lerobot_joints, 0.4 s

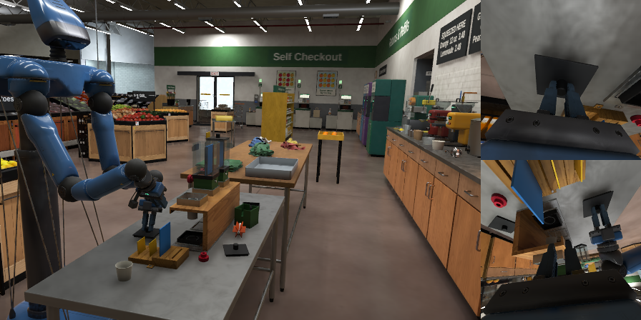R joints 9 26 91 47 -111 -73, 582 -141 212, 7 68 -73, -99 11 0, 19. L joints -22 7 97 18 -94 -63, 450 -11 47, 1 -34 -94, 100 4 0, 20. Torso joints 633. Base. Camera 1202 -1375 634, -24 95 -18, 97 25 3
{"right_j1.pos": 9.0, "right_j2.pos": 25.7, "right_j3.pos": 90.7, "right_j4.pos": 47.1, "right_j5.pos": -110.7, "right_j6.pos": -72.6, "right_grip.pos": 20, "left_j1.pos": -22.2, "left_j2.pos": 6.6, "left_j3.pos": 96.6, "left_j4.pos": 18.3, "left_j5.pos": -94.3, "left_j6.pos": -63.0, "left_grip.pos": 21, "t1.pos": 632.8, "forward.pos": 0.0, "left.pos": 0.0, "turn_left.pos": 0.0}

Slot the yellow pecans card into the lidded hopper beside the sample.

{"right_j1.pos": 18.2, "right_j2.pos": 26.1, "right_j3.pos": 76.7, "right_j4.pos": 47.4, "right_j5.pos": -111.0, "right_j6.pos": -90.8, "right_grip.pos": 20, "left_j1.pos": -22.2, "left_j2.pos": 6.6, "left_j3.pos": 96.6, "left_j4.pos": 18.3, "left_j5.pos": -94.3, "left_j6.pos": -63.0, "left_grip.pos": 0, "t1.pos": 632.8, "forward.pos": 0.0, "left.pos": 0.1, "turn_left.pos": 0.0}
